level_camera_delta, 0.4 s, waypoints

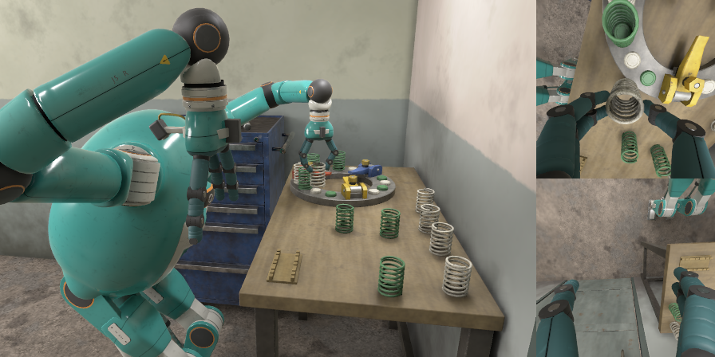R -85 218 525, 0 100 1, 17 -1 98, 126, tips 0 -75 146, 12 74 147, -12 74 147. L 152 351 1188, 0 100 0, 99 0 17, 41, tips 0 29 145, 12 -29 146, -12 -29 146. Base. Camera 1287, -1 31 95, 100 2 0

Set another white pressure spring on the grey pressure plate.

R500500500500500500500 L501523556500470500485t500480494i500516496m500516496 B500500500
